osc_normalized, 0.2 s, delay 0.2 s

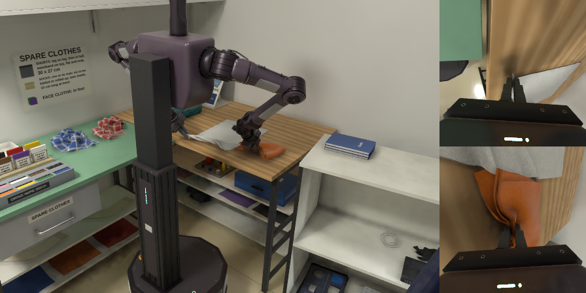R 456 -146 830, 64 0 -77, 77 0 64, 9. L 331 246 831, 50 -28 -82, 86 15 48, 4. Base. Camera -1002 -1077 1661, 70 57 -43, 64 -77 2

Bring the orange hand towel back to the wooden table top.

[0.000, 0.000, 0.000, 0.000, 0.000, 0.000, 0.91, -0.005, -0.012, 0.007, 0.050, 0.045, 0.168, 0.96, 0.000, 0.000, 0.000]
